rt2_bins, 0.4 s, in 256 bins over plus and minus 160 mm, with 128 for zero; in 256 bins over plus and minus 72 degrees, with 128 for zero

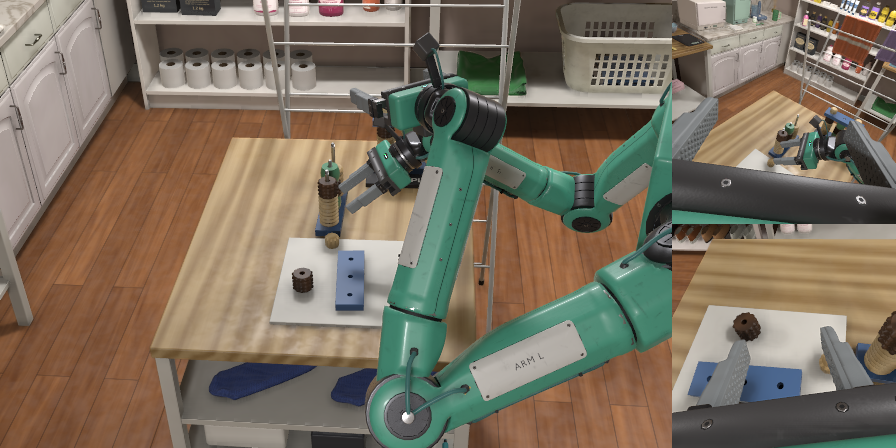R 693 -129 160, 68 44 -58, 55 -84 1, 62. L 523 105 536, 71 -67 -20, -68 -73 2, 110. Base. Camera 136 1229 1135, 32 -75 -58, -93 -38 -3

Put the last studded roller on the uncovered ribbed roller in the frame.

0 143 190 100 128 128 135 111 128 129 128 128 128 128 0 128 128 128
